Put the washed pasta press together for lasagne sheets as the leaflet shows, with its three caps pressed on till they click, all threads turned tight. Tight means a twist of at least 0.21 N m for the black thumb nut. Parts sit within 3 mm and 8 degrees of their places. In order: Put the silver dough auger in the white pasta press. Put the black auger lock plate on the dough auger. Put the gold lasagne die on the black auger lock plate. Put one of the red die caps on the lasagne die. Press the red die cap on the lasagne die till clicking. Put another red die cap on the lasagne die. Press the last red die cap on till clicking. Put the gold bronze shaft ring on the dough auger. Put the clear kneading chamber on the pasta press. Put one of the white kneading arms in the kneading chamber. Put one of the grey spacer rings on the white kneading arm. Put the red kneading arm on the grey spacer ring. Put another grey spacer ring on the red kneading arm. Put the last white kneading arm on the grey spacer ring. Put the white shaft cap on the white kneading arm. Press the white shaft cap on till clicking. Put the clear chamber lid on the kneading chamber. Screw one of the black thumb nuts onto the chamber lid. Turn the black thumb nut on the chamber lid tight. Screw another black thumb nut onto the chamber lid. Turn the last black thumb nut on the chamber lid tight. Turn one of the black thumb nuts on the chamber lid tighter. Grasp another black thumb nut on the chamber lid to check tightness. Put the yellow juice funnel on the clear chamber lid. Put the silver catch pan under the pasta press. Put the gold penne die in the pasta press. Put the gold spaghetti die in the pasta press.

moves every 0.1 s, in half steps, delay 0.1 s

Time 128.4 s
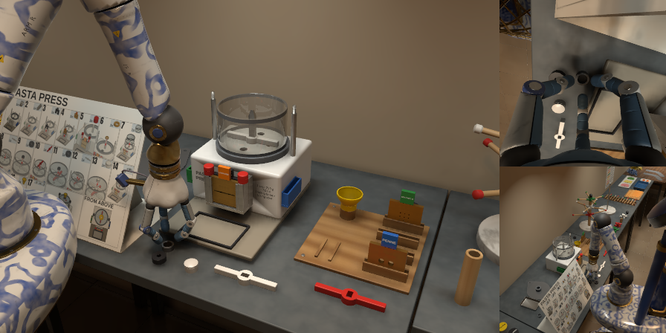C529 R450649458494600504568501573031t500477646i520512646m480512646e424511451

R500492497
R500508500i501501500
R501510502
hold
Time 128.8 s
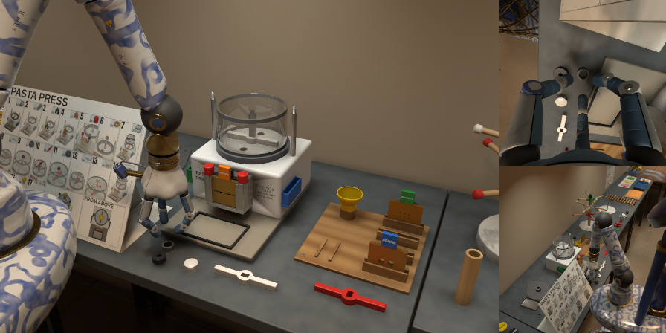C529 R450647457494600504568502573034t500475647i521512646m478512646e421510450

hold
hold
R498510501
R497522500
R497538500
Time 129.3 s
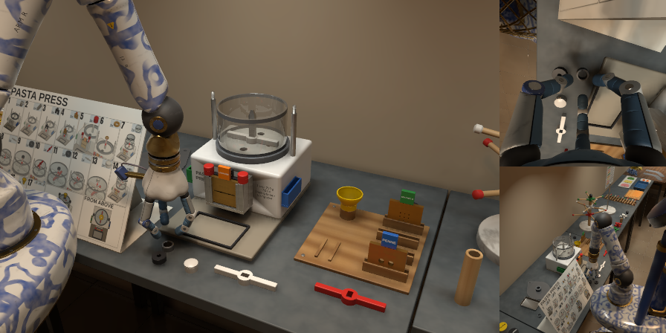C529 R450648457494600503568502573034t500475647i522513646m478512646e423511451

R497548502499500498500t500503500i498499500m502499500
R497544502t500505500i496498500m504498500
R497530502t500505500
R498514501t500505500i496498500m504498500
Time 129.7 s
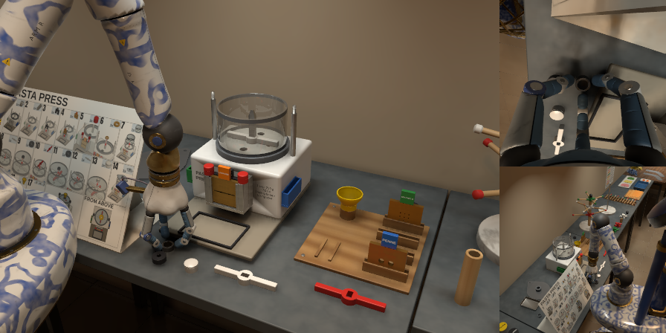C529 R450657458494600503568502573030t500477647i520512646m480512646e429516453

Ri496498501m503498501
Rt500504500
Rt500506497i494497497m505498498
Rt500516492i481490488m517491490
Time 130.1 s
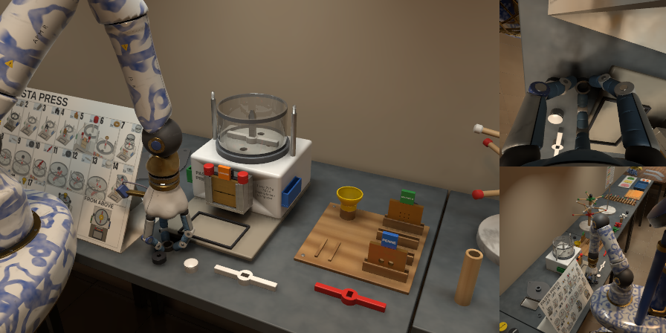C529 R450658458495600503568502573022t500482647i517510648m483509646e431517452

Rt500524486i472484479m527485481
R500502500t500521488i475485482m525486483
R500496500t500521488m525486483
R500490500t500522487i474485481m526485482
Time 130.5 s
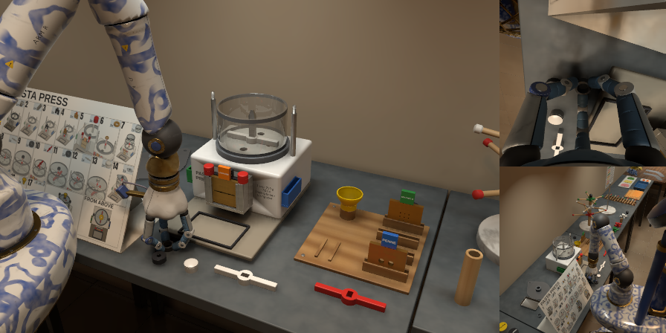C529 R450658458494600503568502573019t500484646i515509645m484509645e431517452

R500486500i473484481
R502488499t500523487m527484481
hold
R500498500
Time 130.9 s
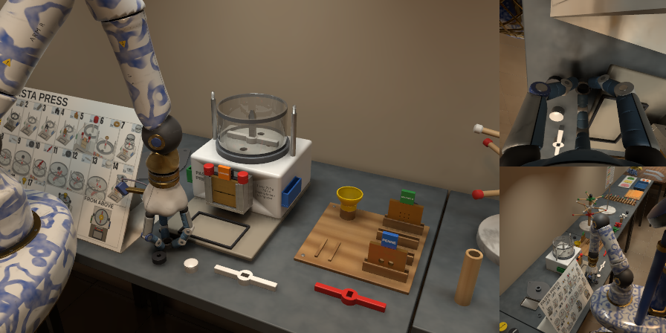C529 R450656458494600503568502573019t500484646i515509645m484509645e429516452

hold
hold
R500488500
R501474502
R504450505
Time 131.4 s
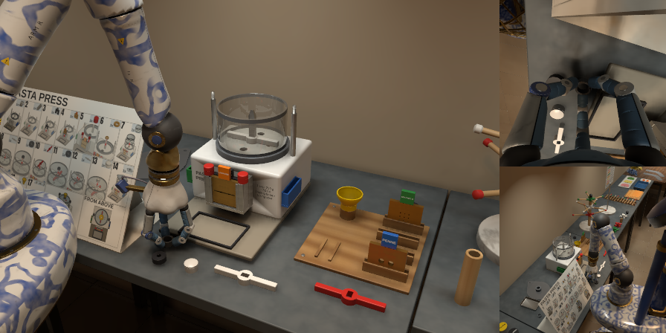C529 R450653458494600503568502573019t500484646i515509645m484509645e426514452

R510428510500498500500
R517408519500494500500
R525400529500492500500
R534400537499492498500
